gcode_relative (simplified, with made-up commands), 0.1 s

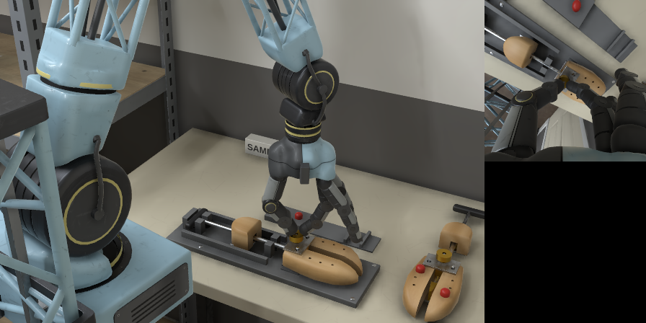R 458 -109 90, -1 0 -100, 64 -77 -1, 2, tips 0 -14 176, 30 98 175, 0 11 178, -30 98 175. Camera -390 -672 795, 67 55 -49, 63 -78 -1

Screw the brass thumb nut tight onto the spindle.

G91 G1 X-0.4 Y-0.3 Z0.0 A-0.3 B-0.3 C-10.5 S0.0
